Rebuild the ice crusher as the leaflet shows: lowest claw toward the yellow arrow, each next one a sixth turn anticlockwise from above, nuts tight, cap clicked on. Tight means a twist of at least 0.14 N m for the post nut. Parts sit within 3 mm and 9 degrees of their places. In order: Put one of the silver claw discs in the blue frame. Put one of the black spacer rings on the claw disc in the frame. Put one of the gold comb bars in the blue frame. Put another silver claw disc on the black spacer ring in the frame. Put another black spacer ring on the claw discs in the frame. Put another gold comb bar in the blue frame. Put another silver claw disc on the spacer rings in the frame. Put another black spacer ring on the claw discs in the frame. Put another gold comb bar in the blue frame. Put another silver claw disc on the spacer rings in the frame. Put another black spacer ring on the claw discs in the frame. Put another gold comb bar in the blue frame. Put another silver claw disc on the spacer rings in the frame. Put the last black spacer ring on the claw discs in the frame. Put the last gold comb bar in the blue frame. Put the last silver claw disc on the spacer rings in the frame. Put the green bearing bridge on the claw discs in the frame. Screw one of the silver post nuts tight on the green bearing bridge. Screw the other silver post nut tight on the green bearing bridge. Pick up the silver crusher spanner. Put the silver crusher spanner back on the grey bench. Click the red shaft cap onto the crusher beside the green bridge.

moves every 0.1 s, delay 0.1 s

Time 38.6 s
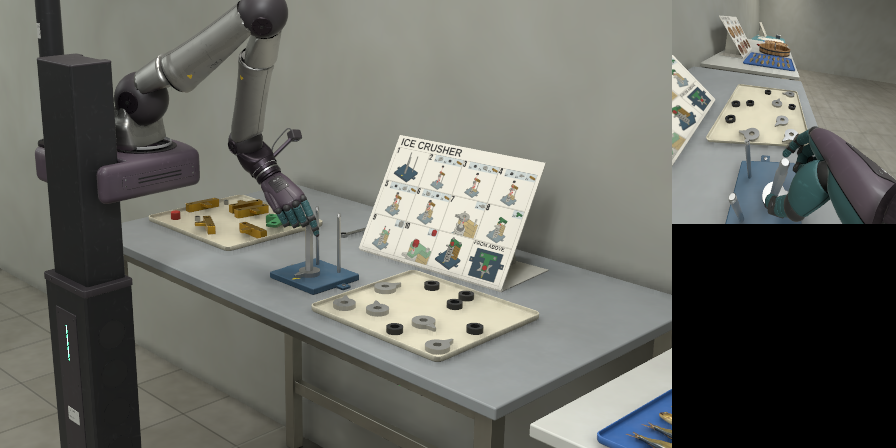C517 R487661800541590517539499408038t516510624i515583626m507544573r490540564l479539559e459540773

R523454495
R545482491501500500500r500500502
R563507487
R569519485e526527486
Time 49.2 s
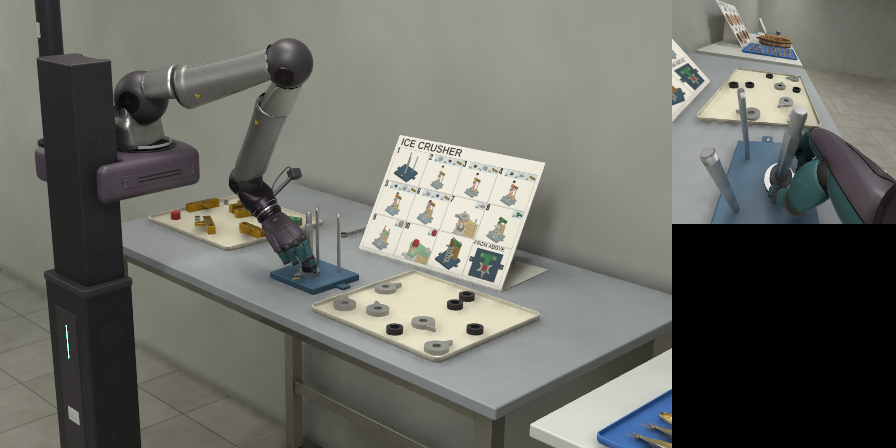C517 R487690799542589517539499408020t515521624i515568626m507545562r490543556l478542551e477573774

R499479500t500478500i500525499m500499506r501497503l501497503
R499463500t500471499i500532499r500498506l500499504
R499448500t500477499i501526499m499500506r500499504l500499503e473445495
R499436500t500487498i501514498m499500506l500501504e461430495
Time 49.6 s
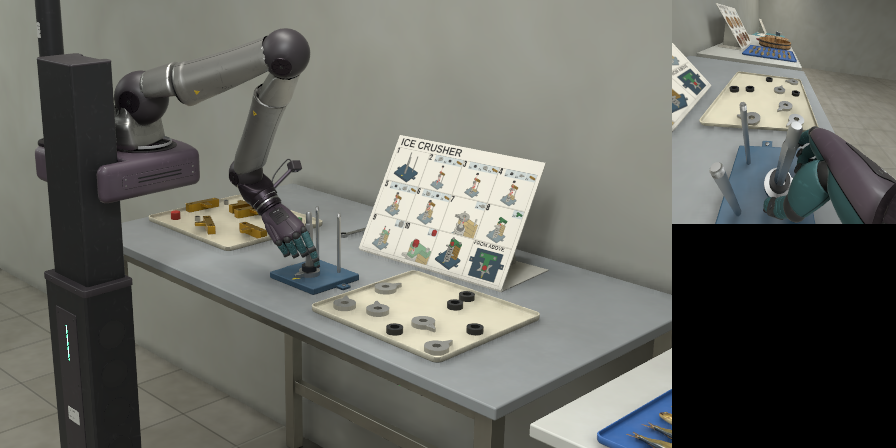C517 R487681799542589517539499408060t515496624i514598625m507544568r490540560l478540554e473561773

R498431500500499500500r500500502l501499504e447422497
R498429501500494499500r500500502l501499504e433418501
R497433505500488499500m500500501r500500502e421421506
R491454522500482500500r500500502e445448512
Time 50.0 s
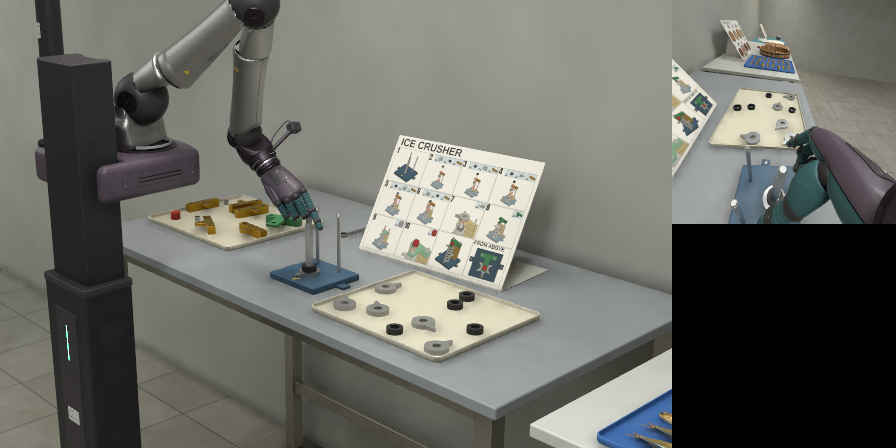C517 R487657800542589519542499409071t516488623i515604624m506544573r490540563l479539559e451533773

R484480543500479500500r500500502e484481517
R480503559500478500500r500500502e524511520
R480514564501477499500
R478518565501477500500
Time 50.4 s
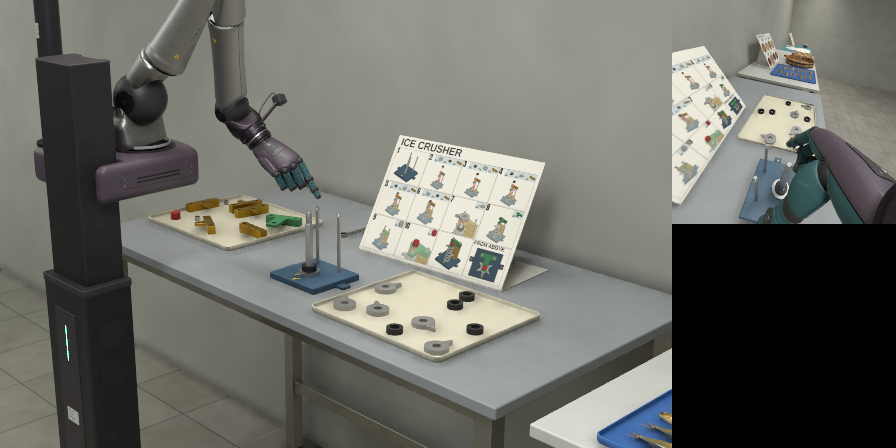C517 R481650815536589528563499422071t515488623i515604624m506544574r490540565l479539559e452531780

R477519564501476500500
R477519565501475500500e541536540
R478518565501474499500e535536541
R478518565501474500500e528534542
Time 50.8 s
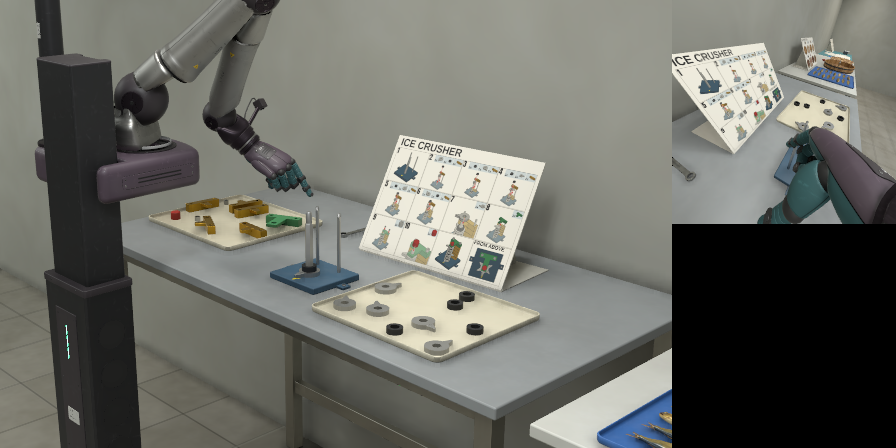C517 R473657839526589538583499444071t515488623i515604624m506544574r490540566l479539559e467543794

R478518564501474500500e521530542
R478518564501473500500e516527541
R478518564501473500500e511525540
R478518564501473500500e508523538
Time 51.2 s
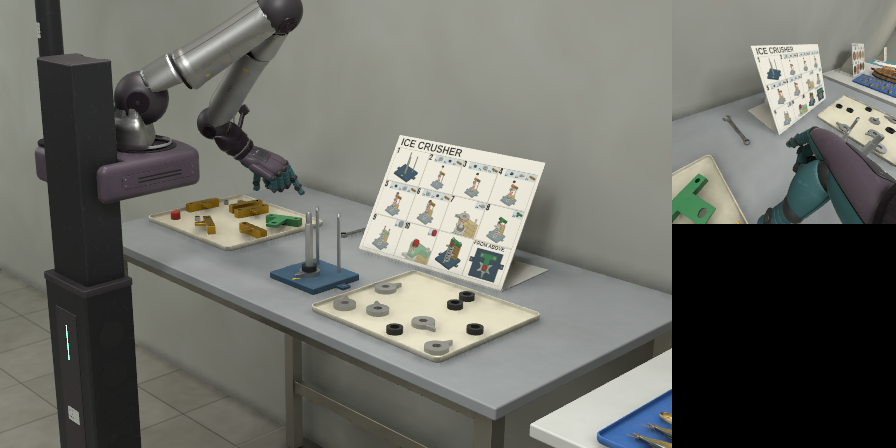C517 R465663862512588545597500474071t515488623i515604624m506544574r490540566l479539559e473553809

R477518565501474500500e505522538
R478518565501474500500e502521537
R478518565501475500500e500520536
R479517565501476500500e498519535
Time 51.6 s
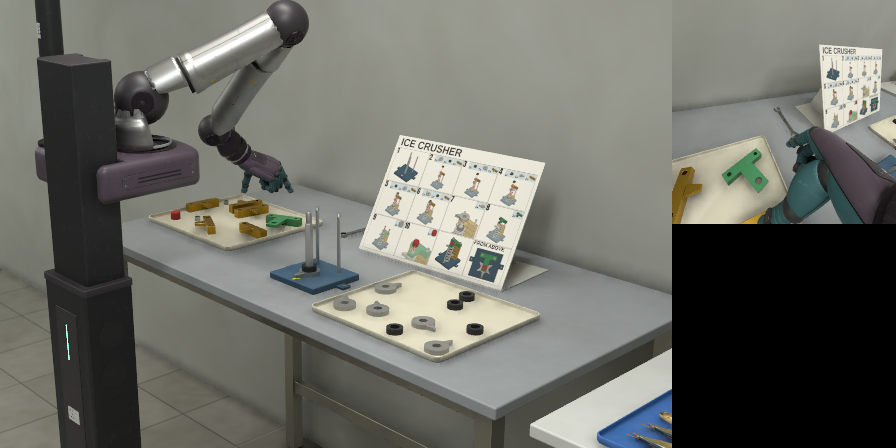C517 R457670886497588547600500506071t515488623i515604624m506544574r490540566l479539559e475561823

R478517565501476501500
R479517566501477501500
R479517566501479500500
R479517565501481500500
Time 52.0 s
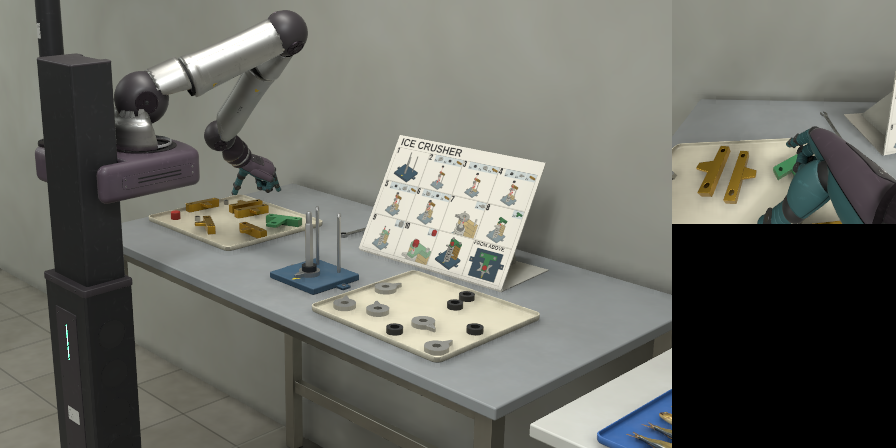C517 R448678913482588544593500538071t515488623i515604624m506544574r490540566l479539559e472567836

R479516563501483500500e488523537
R482514554501486501500
R486511543501489501500
R492506526
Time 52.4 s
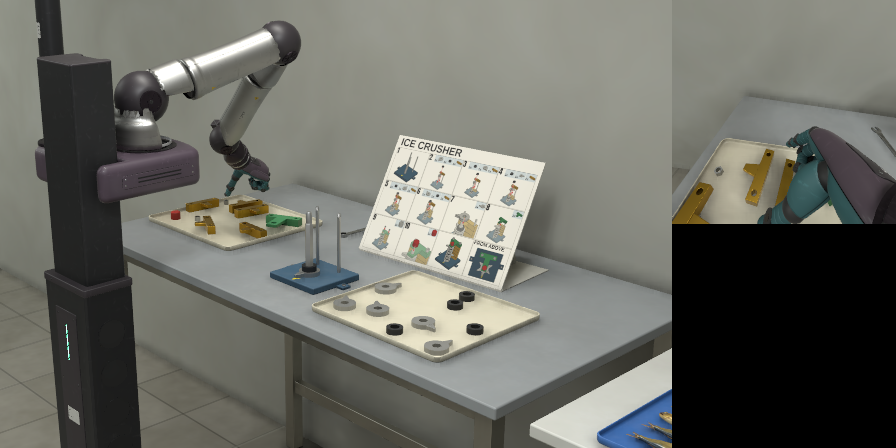C517 R441683931474588541585500553071t515488623i515604624m506544574r490540566l479539559e468574848

hold
hold
hold
R501499498500500500500
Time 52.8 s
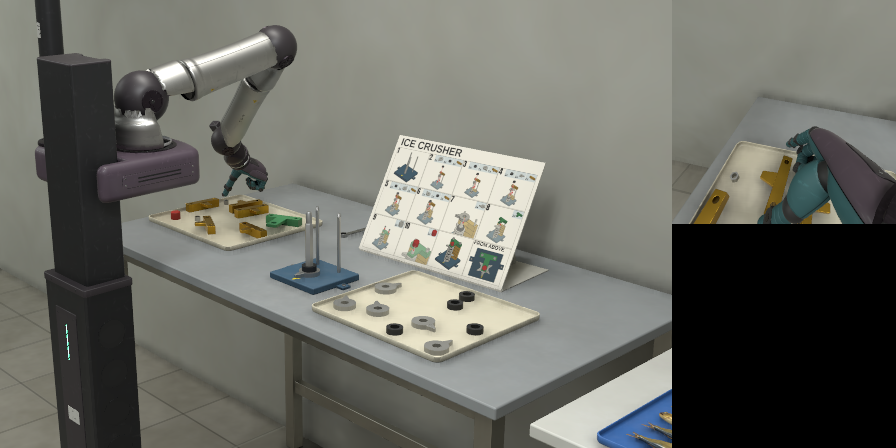C517 R440684936473587540583500556071t515488623i515604624m506544574r490540566l479539559e467575850

hold
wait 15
R500501499
R501508499
R502517499
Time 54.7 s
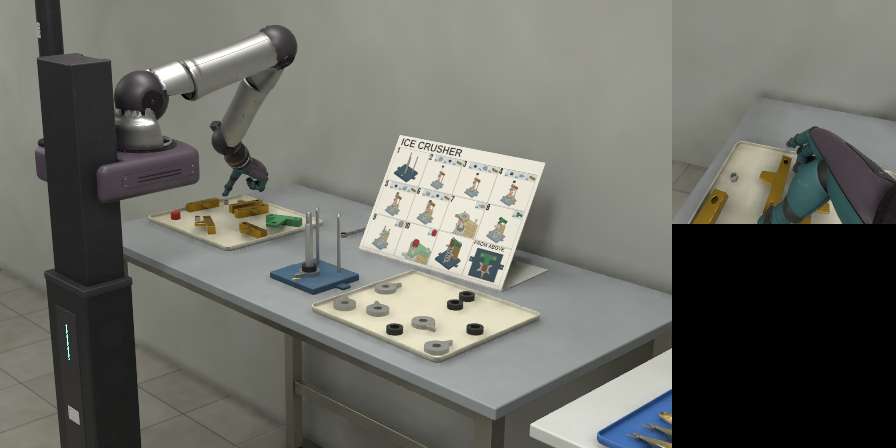C517 R440684936473587540583500556071t515488623i515604624m506544574r490540566l479539559e467576850

R503522499
R502522499
R501517499
R500512499
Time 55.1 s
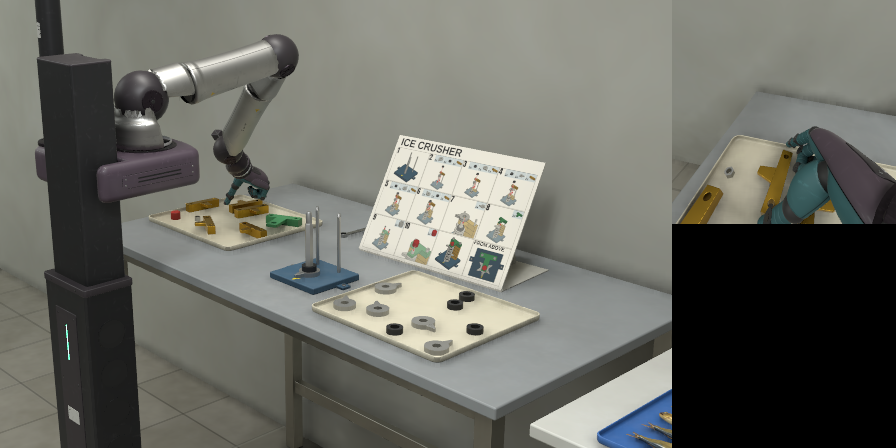C517 R441692936472587540583500556071t515488623i515604624m506544574r490540566l479539559e468583851

hold
hold
hold
hold
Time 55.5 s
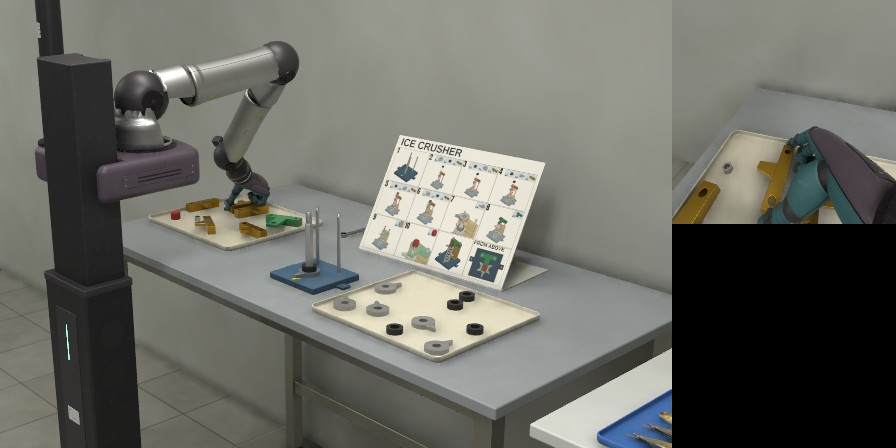C517 R441694936472587540583500556071t515488623i515604624m506544574r490540566l479539559e468584851

hold
R500499498
R501499498
hold
hold
R500499498
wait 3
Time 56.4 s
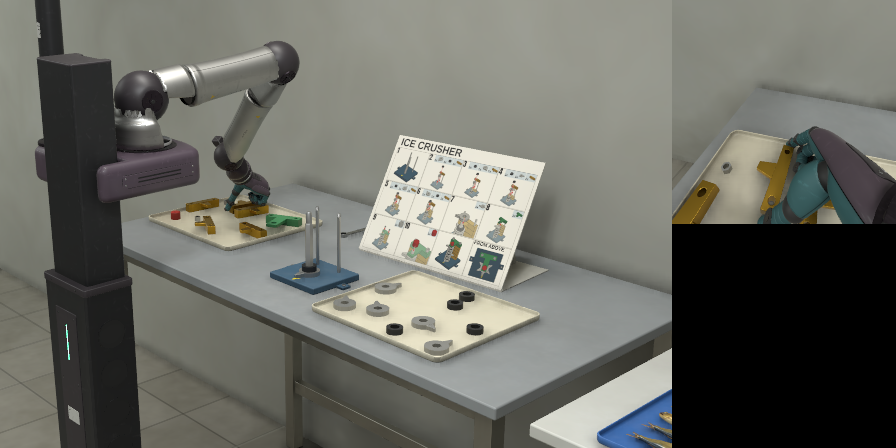C517 R441694936473587540583500556071t515488623i515604624m506544574r490540566l479539559e468584851

hold
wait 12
Rt500511502i500492501
Ri500489501
Rt500507502i500496501
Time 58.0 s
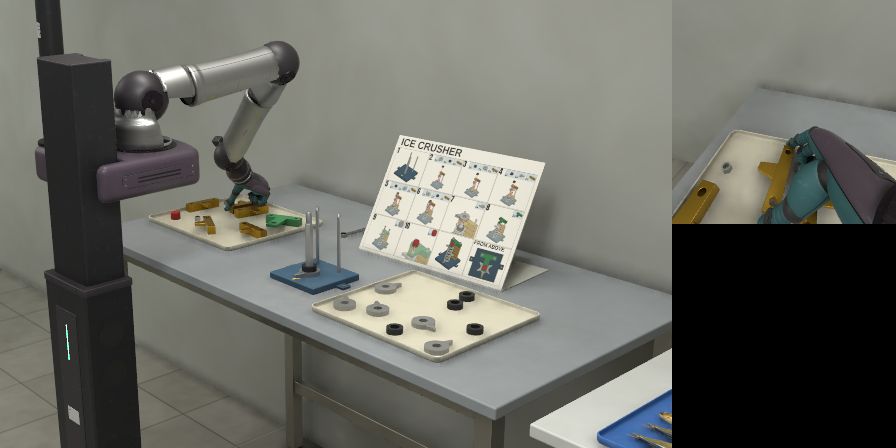C517 R441694936473587540583500556067t515490623i515602625m506544574r490540566l479539559e468584851

Rt500517503i500489502m500500499r500500499l500500499
Rt500529503i500478504m500500497r500500497l501500497
Rt500535501i501468503
Rt500533501m500500497r500500497
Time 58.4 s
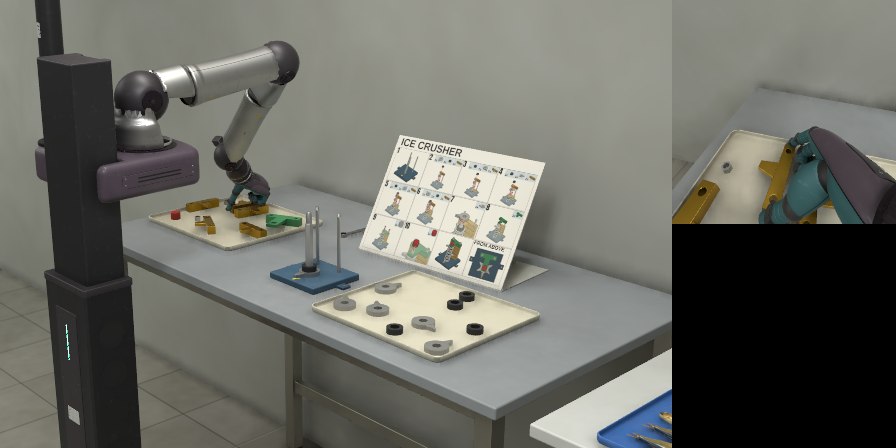C517 R441694936472587540583500556064t516494624i515602625m506544572r490540564l479539558e468584851

Rt500534500i501466503m500500497r500500497l501500497
Rt501534500i501468503m500500497
Ri501468503m500500497r500500497
Rm500500497r500501497l500500498
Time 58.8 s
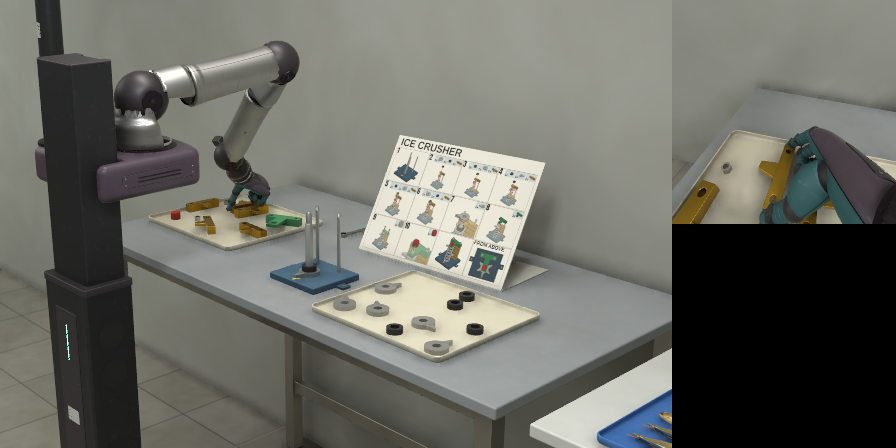C517 R441694936473587540583500556063t515494624i515601625m506544568r490540560l479539555e468584851

hold
R500497499m500500497r500501498l500501498
R500488498
R503477493500498500500m500501498r499501498e502480491
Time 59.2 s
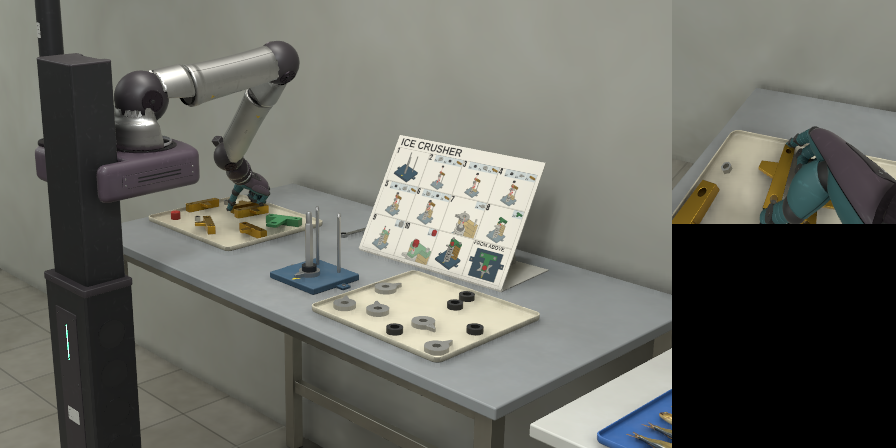C517 R441694936473587540583500556063t515495624i515601625m506544565r490541558l479540552e468583851

R509468480499492500500e508467476
R518465465497486500500m500501499r499501499l500501499e513459460
R525469451495481500500
R528474442493478500500
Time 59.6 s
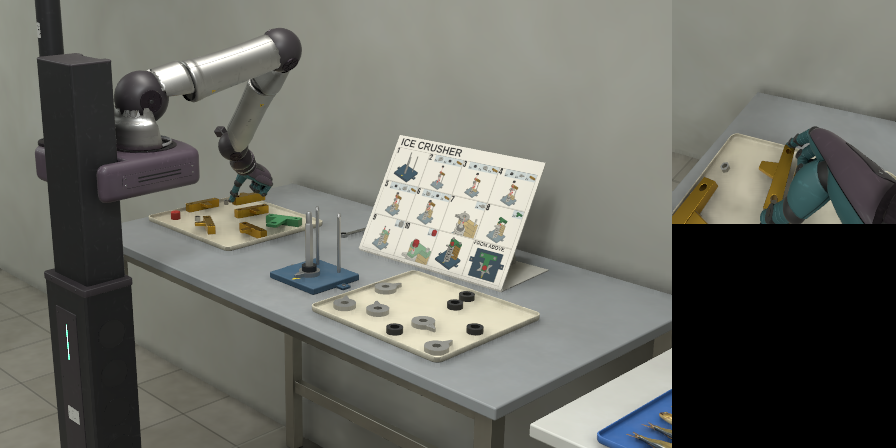C517 R444684928469588535576501565064t514495624i515601625m506545563r490542556l479541551e472570839

R529478438491475500500
R529479437490473499500
R529479438489472498500
R529479438490472497500
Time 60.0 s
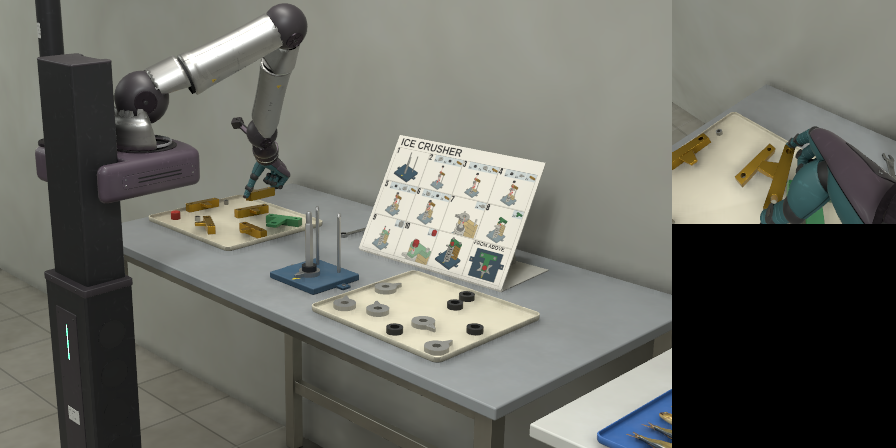C517 R454676906462591515554509584064t514495624i515602625m506545563r490542556l478541551e473556820

R529479438491471497500
R529479437492470497500
R529479437494470497500
R528479437497471498500t503533501i501467503r500501499l500501500
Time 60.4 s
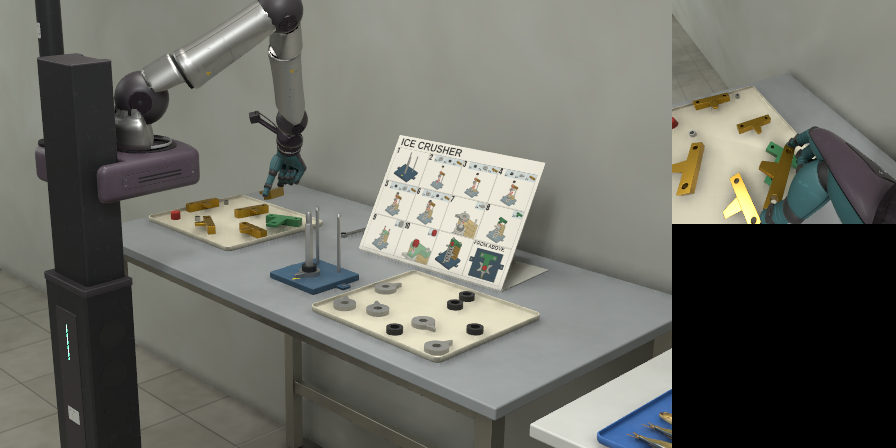C517 R466669881466593489517518597064t514495624i515602625m506545563r490542556l478541551e471549803

R528479437500472500500e498501449
R528479436502472503500
R529480436503473505500
R529480436504474507500
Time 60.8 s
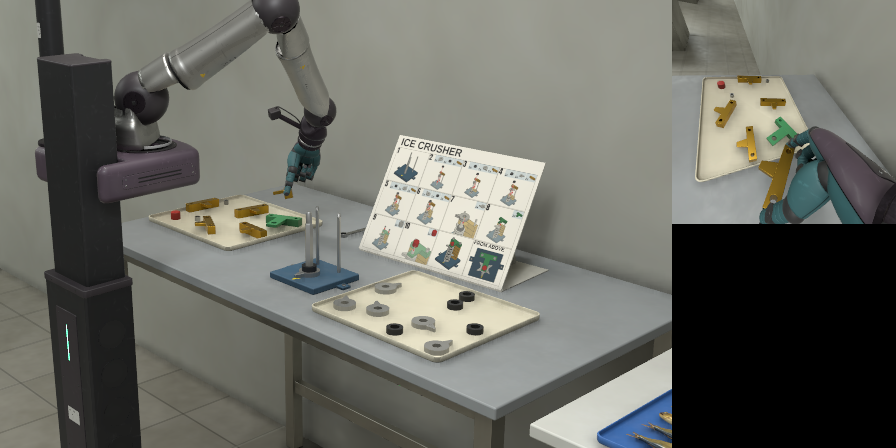C517 R476662858470593479484516597064t515495624i515601625m506545563r490543556l478542551e470550785

R529480436505476509500
R529480437505477511500
R529480437504479511500
R529481437502480510500
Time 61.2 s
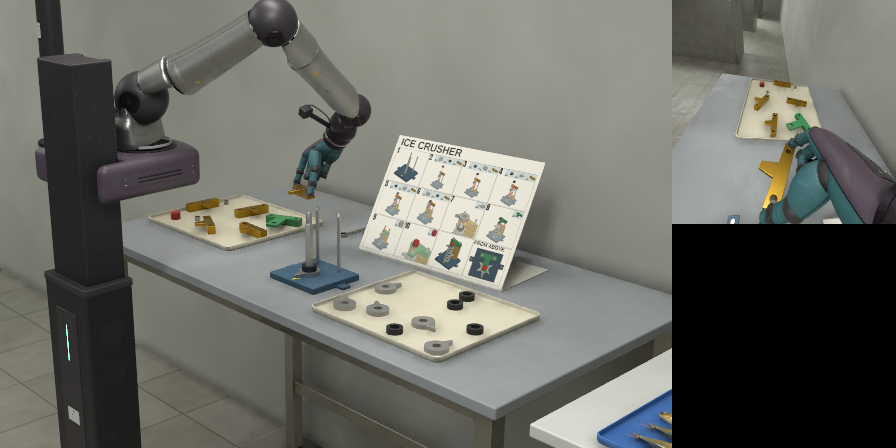C517 R485656838466591476458508591064t515494624i515601625m506545563r490543556l478542551e470555773

R528481438501481509500
R526485443501482507500
R521496454500485505500
R514505467499488504500
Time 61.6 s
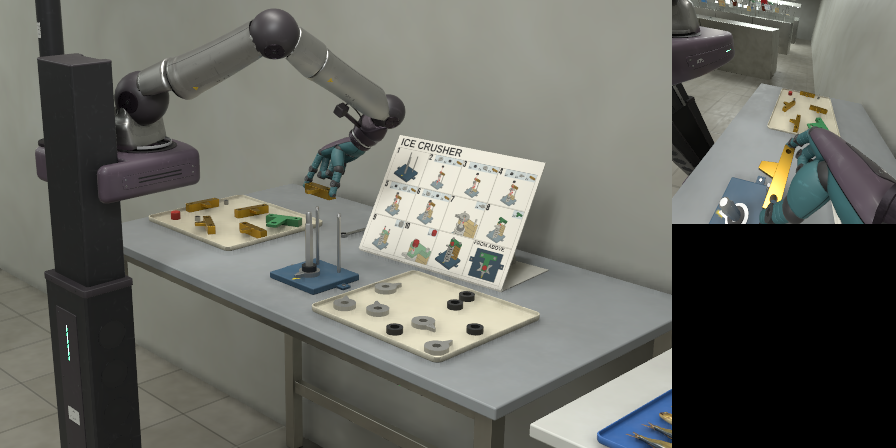C517 R495650816464588471439501579064t515494624i515601625m506545563r490543556l478542551e471560770

R507507483499493502500
hold
hold
hold
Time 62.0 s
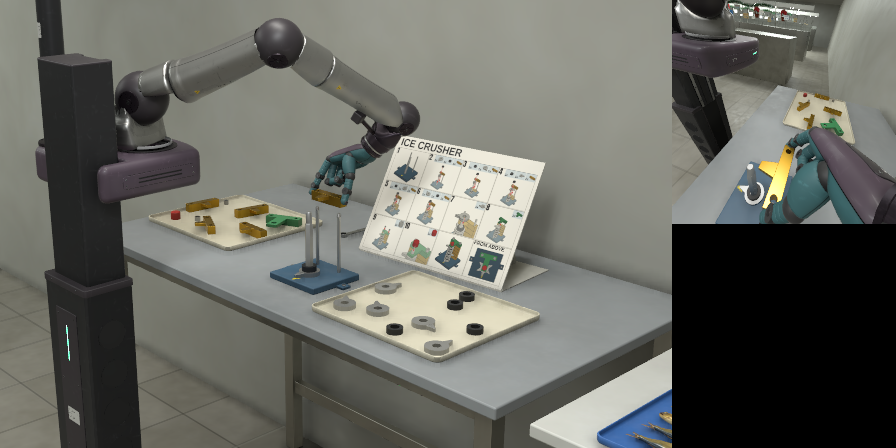C517 R498652809464587467432500574064t515494624i515601625m506545563r490543556l478542551e473563770

hold
Rt501533501
R498499502
hold
R497499502
hold
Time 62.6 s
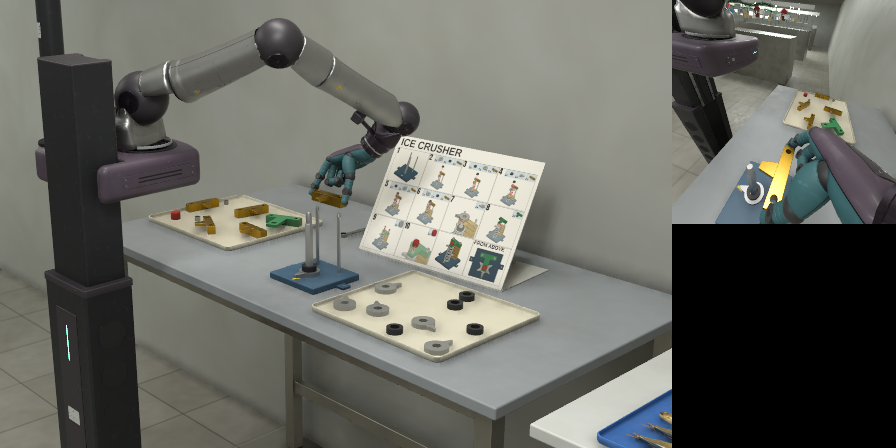C517 R498652810464587467432500574064t515494624i515601625m506545563r490543556l478542551e473563771

hold
hold
R499502500500500501500
R498506499499501502500
R498508499
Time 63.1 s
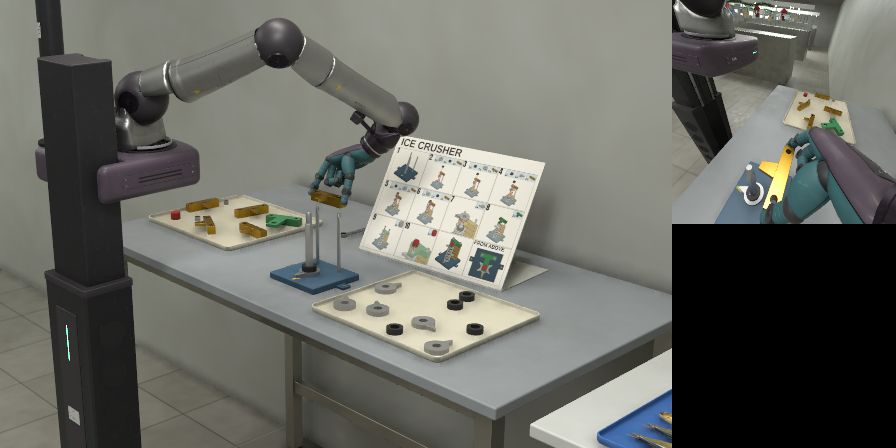C517 R497653810463587467433499574064t515494624i515601625m506545563r490543556l478542551e473564771

R498507500
R498506501
R498505500
R499504500
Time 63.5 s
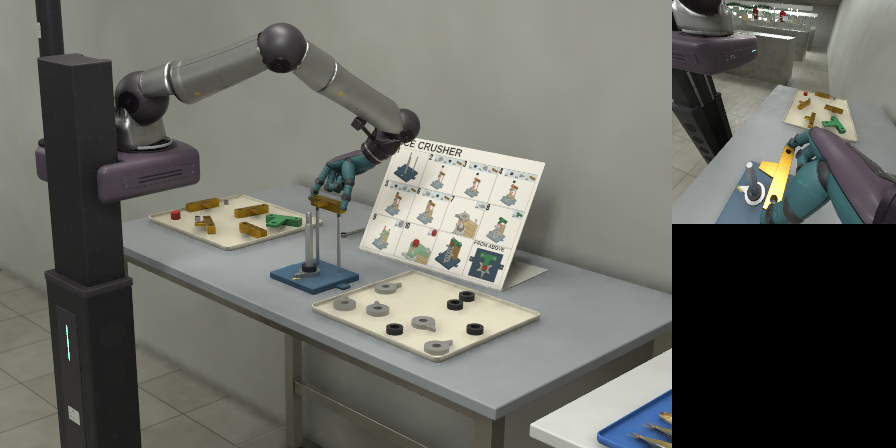C517 R497656810462586467433499574064t515494624i515601625m506545563r490543556l478542551e474566771

R499504500
hold
hold
hold
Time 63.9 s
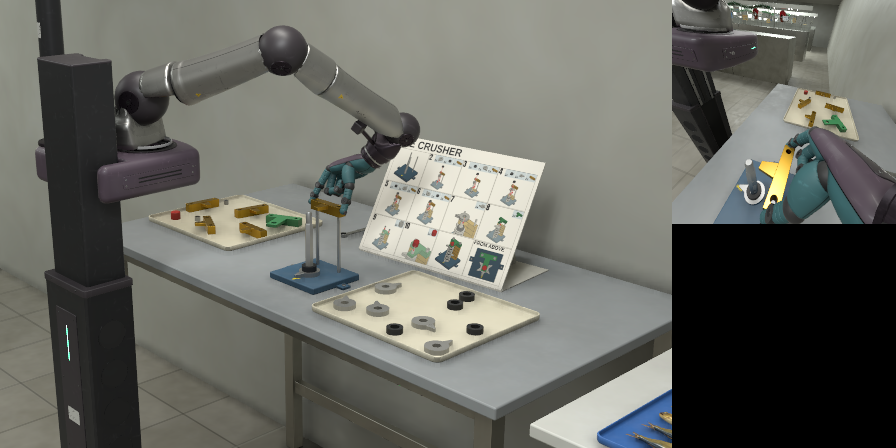C517 R497658810462586467433499574064t515494624i515601625m506545563r490543556l478542551e475567771

hold
hold
hold
R498498499
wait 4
R499514501
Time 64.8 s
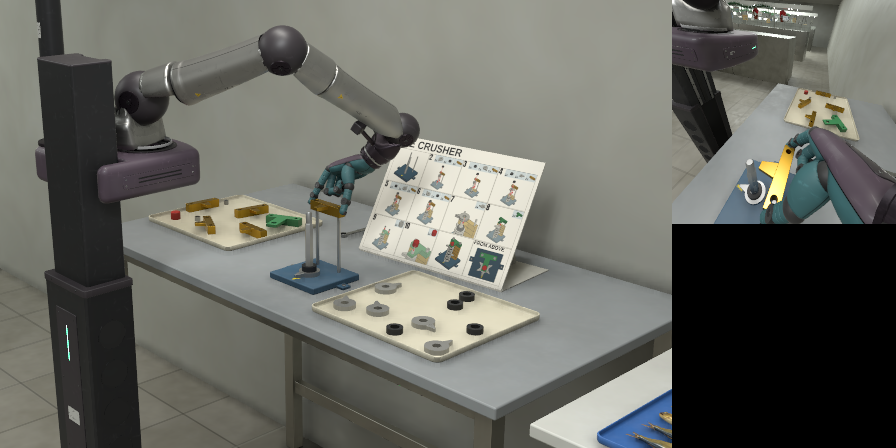C517 R497658809462586467433499574064t515494624i515601625m506545563r490543556l478542551e474566771

R499529501
R498541500e510530501
R499542500
R498542500
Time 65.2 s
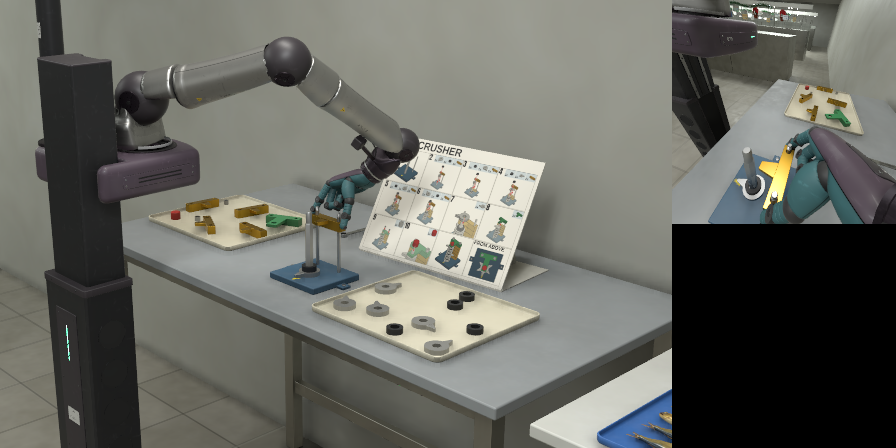C517 R497670809462586467433499574064t515494624i515601625m506545563r490543556l478542551e477575772

R499542500
R498542500
R499540500
R499530500
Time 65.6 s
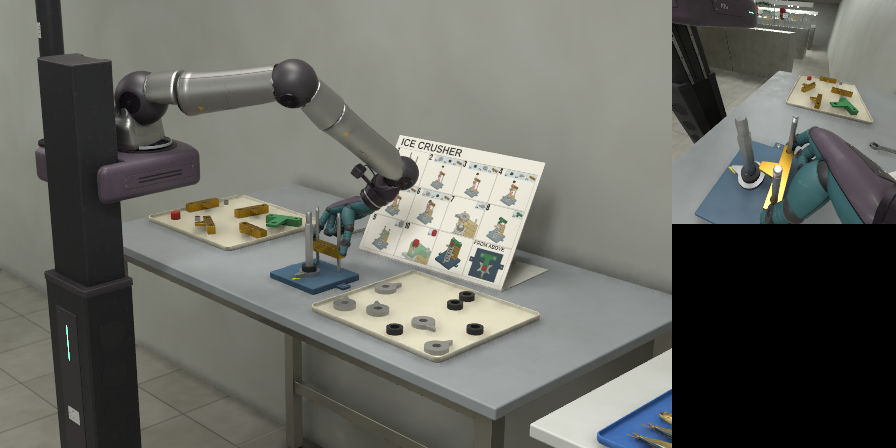C517 R497685809462586467433499574064t514494624i515601625m506545563r490543556l478542551e480586774

R499519500
R499508500
hold
hold
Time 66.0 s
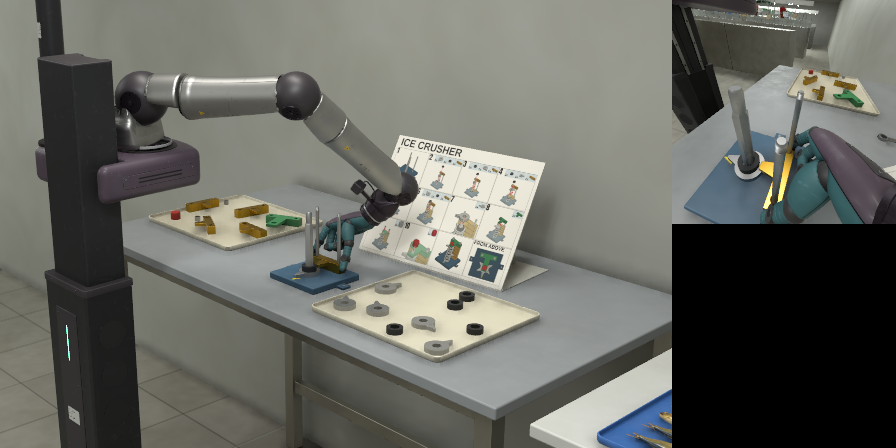C517 R497691809462586467433499574064t515494624i515601625m506545563r490543556l478542551e481590775

hold
Rt501517502i501483503
Rt501500500i500499500
R498497500t500498500i500502499
R498496500t500496500i500504499
R499490500t500495499m500499503r500499502l500499501
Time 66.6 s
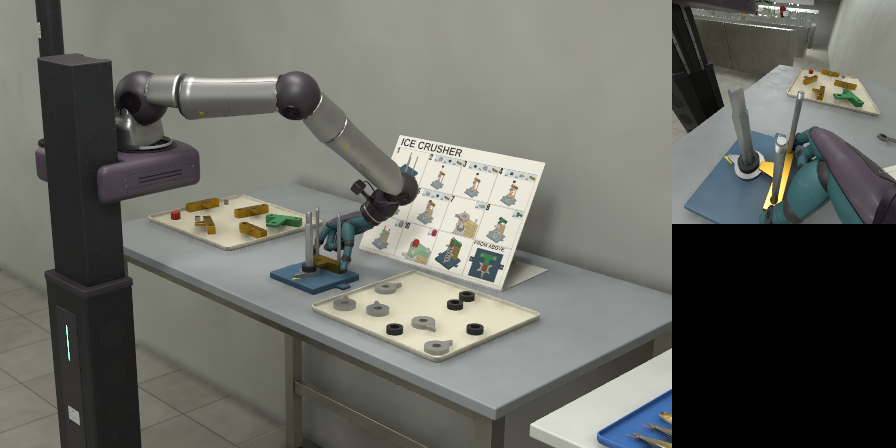C517 R497690809462586467433500574069t514491624i515604624m506545563r490543556l478542551e481589775

R499483501m500499506r500498506l500500503
R499469501r500498506l500499504
R498456500m500500506r500497504l501497504
R499444500t501500500m500500505r500500504l501498505e490463491
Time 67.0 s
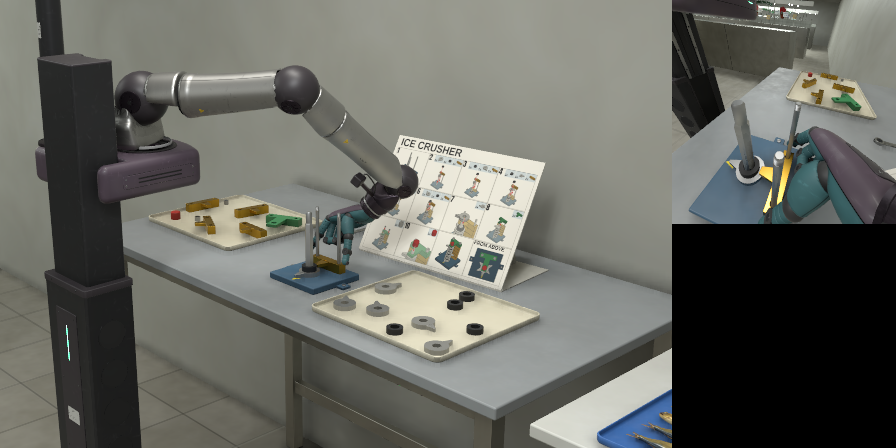C517 R497683810462586467433499574073t514487623i515606624m506544568r490541561l478541554e479582774

R498438500m500499505
R498436500r500501503
R498439500r500500502l500500502
R499448500
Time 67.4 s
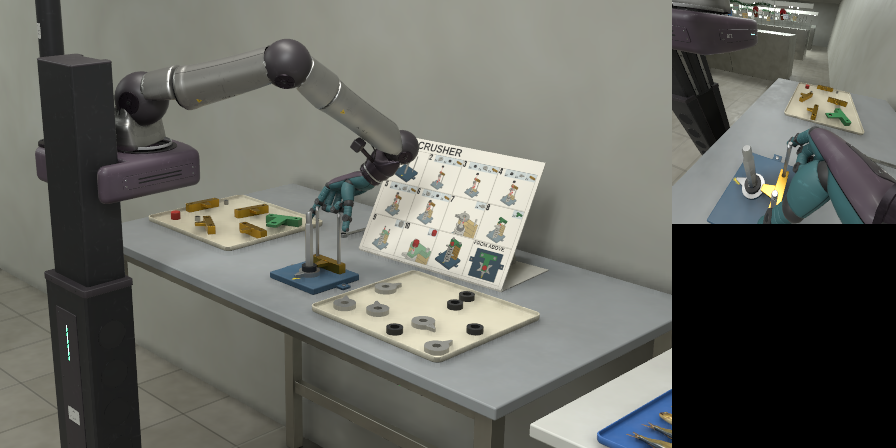C517 R497662810463587467433500574072t515487623i515606624m506543574r490540565l478539559e475568771

R499460500
R498476500
R498489500
hold
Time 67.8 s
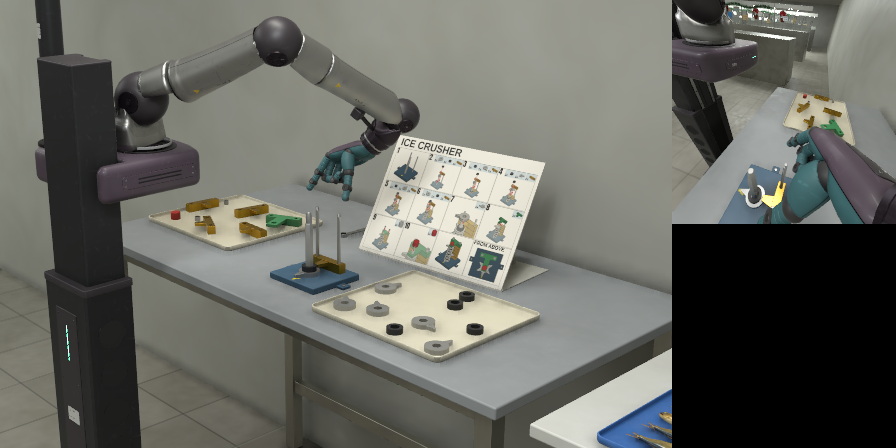C517 R497649810462586467433500574072t515487623i515606624m506543574r490540566l478539560e472561771

R499499500
hold
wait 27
R502501494499505499500t500516502i500491502
R507504488499511499500t500518502i500489502
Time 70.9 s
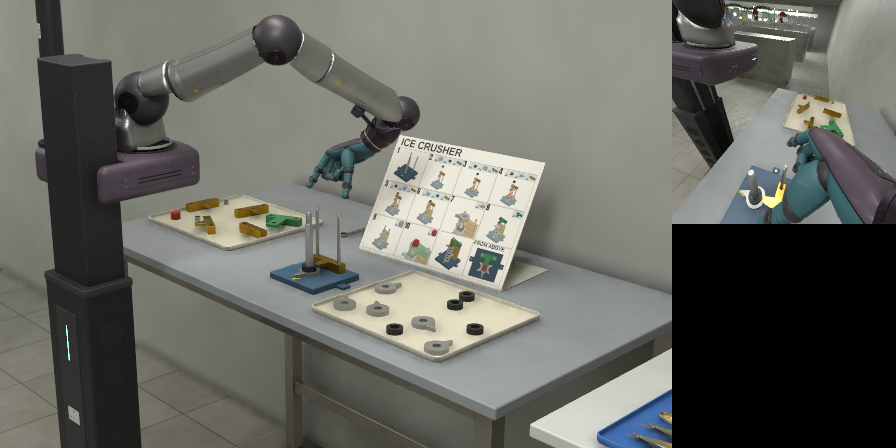C517 R497649809462586467434500575068t515490623i515604624m506543574r490540566l478539560e472561771

R512507479499519499500t500516501i500488501
R515510474498525499500t500512500i500489500
R517511471497530498500t500506500i500489500
R517511471496532497500t500506500i500498500e488505472
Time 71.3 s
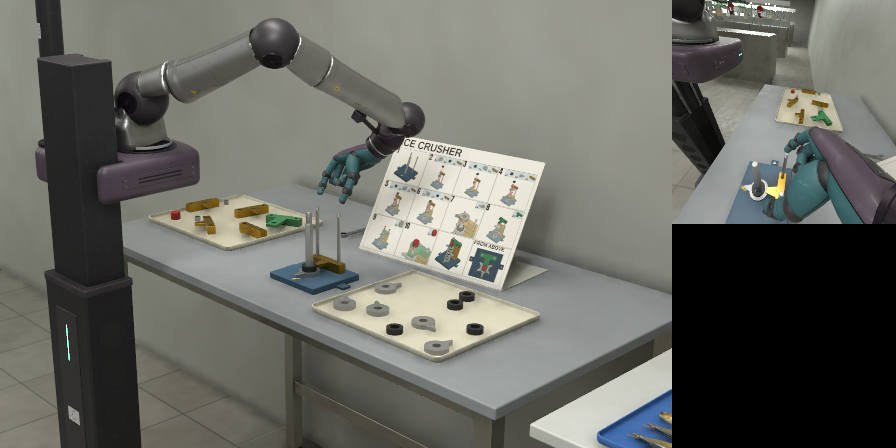C517 R502651803456586475453502588043t515508624i515589626m506543574r490540566l478539560e470563764

R517510472495533497500t500515499i500490500m500500498r500500498l501500498
R515510473495533498500t500503500i500497500m500501500r501500500l501500500
R514510474494533499500t500512499i501485499m500500498r500500498l501500498
R514510475494532499500t500492500i500502499m500500501r500500501l500500501
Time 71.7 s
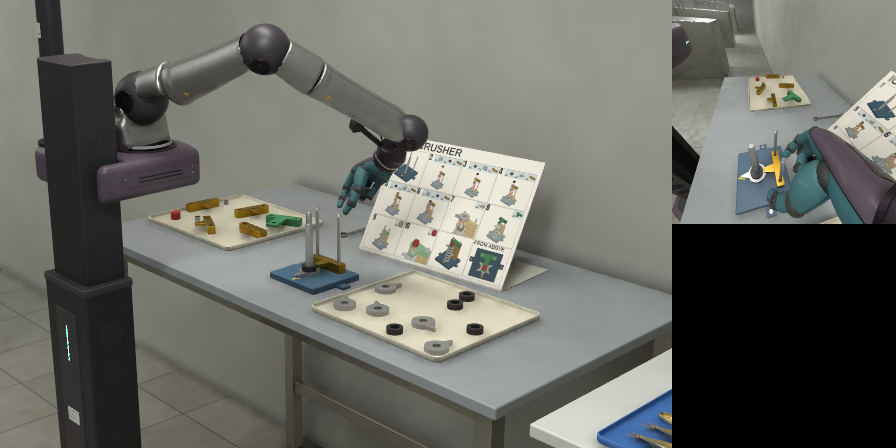C517 R508655793451586489492508599030t515517624i515581626m506544573r490540565l479539559e465564755

R514509476494532500500i500503500
R513508476494533501500t500491500
R512508477495533501500
R512508477495533501500
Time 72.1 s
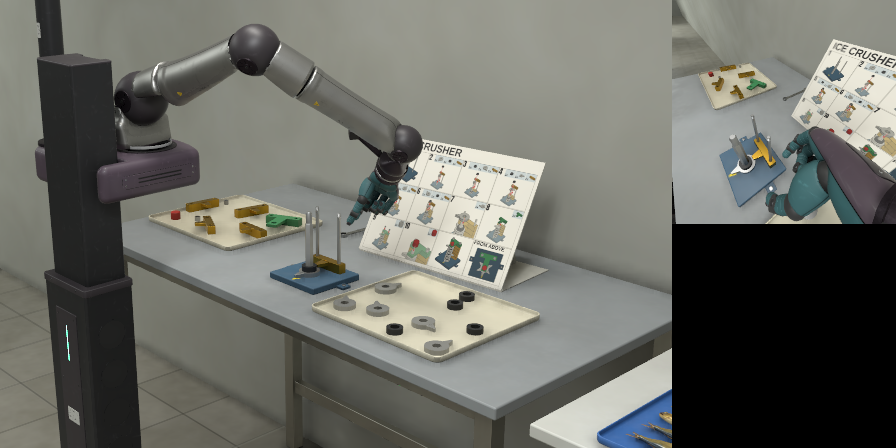C517 R513659785448585503531516594036t515511624i515582626m506543574r490540566l479539560e460563750

R512508477496533502500
R511508477496534502500
R511508477497535502500
R510508478498535501500
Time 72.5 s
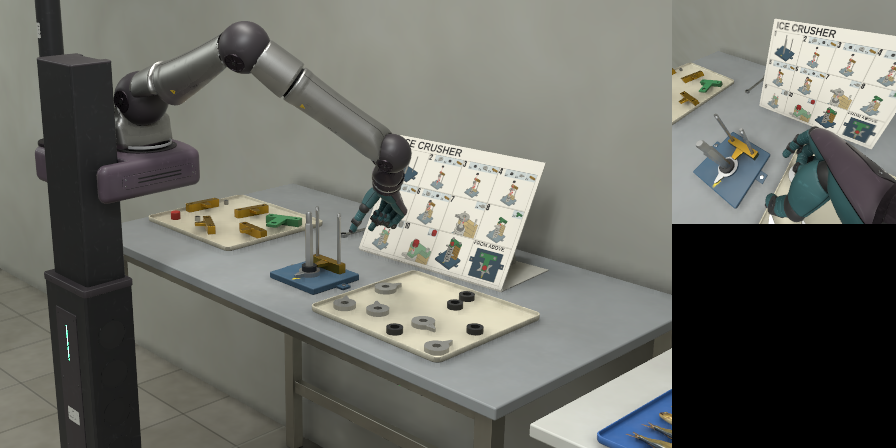C517 R518662777451584522570522568037t515511624i515582626m506543574r490540566l479539560e456561746

R510508478498535501500
R509508478499536501500
R509508478499536500500
R509508478499537499500
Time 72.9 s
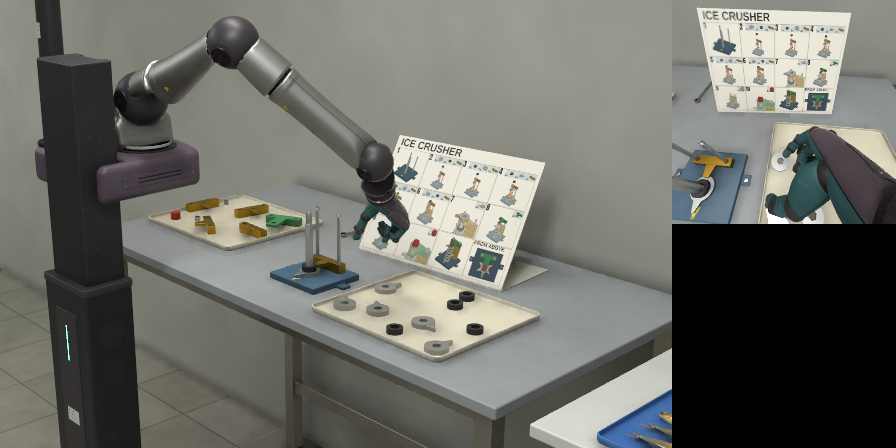C517 R523665769464584540592524532037t515511624i515582626m506543574r490540566l479539560e451558743

R509508479499537498500
R508508479499538498500
R508507480499538497500
R508507480498538497500
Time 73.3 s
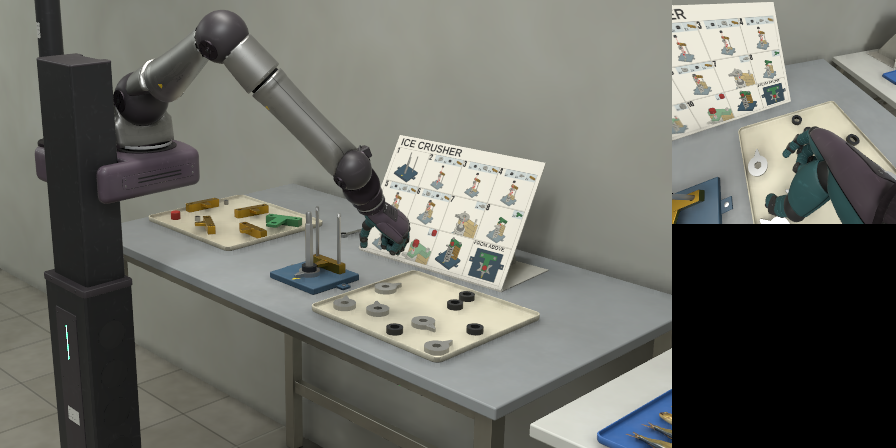C517 R526668763484585550597523492037t515511624i515582626m506543574r490540566l479539560e446555741

R508508481498539496500
R508508481497539496500
R508508481496539496500
R509508482495539496500
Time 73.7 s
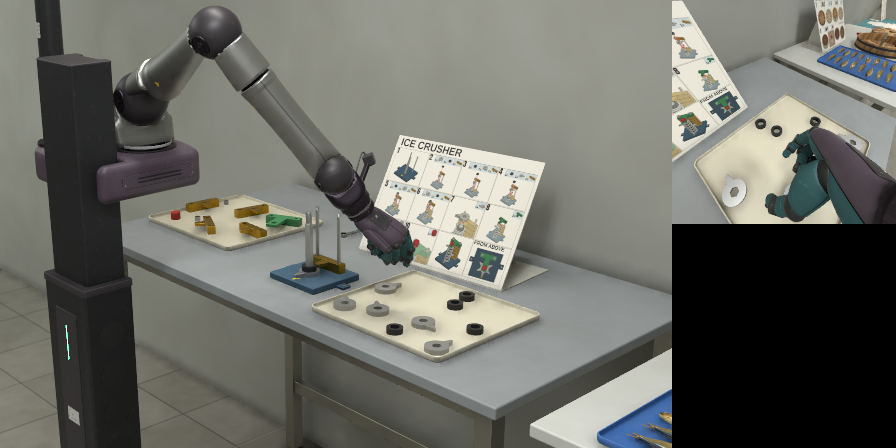C517 R531671756512586549583518448037t515511624i515582626m506543574r490540566l479539560e445554740

R509509482494539497500
R510509482494539497500
R512509482494539498500
R513509482494539498500
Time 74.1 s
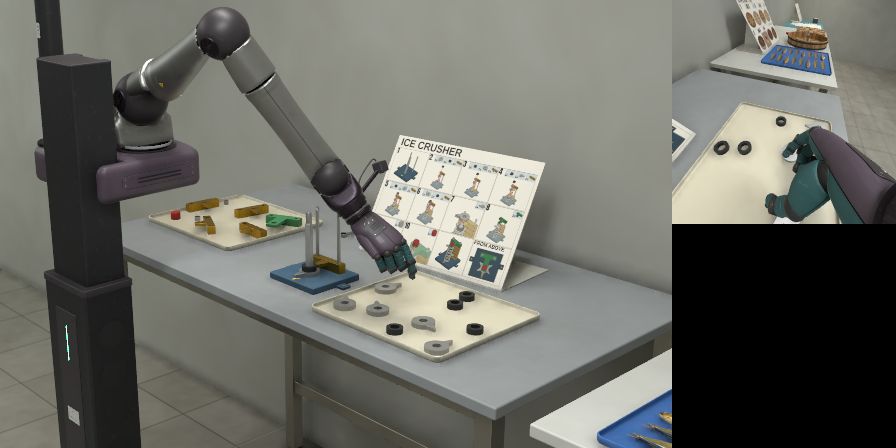C517 R535674748535588532550511414037t515511624i515582626m506543574r490540566l479539560e452556746

R515510480493540499500e536517529
R516511480493540500500e534525525
R516514480494539500500
R515516483495537501500
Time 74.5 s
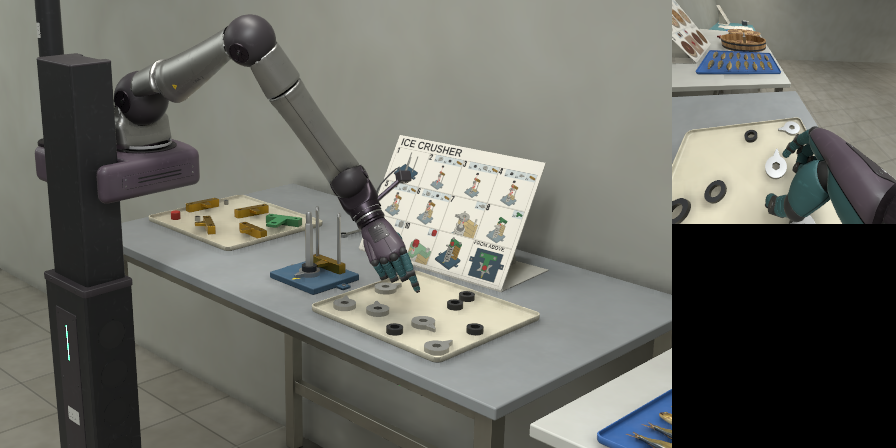C517 R542679739546589502498503400037t515511624i515582626m506543574r490540566l479539560e464563754

R511517488497531501500
R507517493498525501500
R503511496499515500500
hold
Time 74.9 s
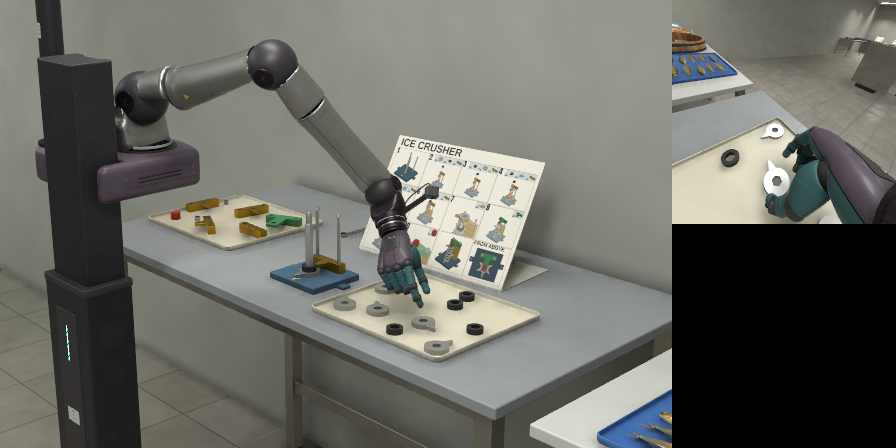C517 R545685735543589485467500406037t515511624i515582626m506543574r490540566l479539560e472575759

R499500499
hold
hold
R499508500500500500500
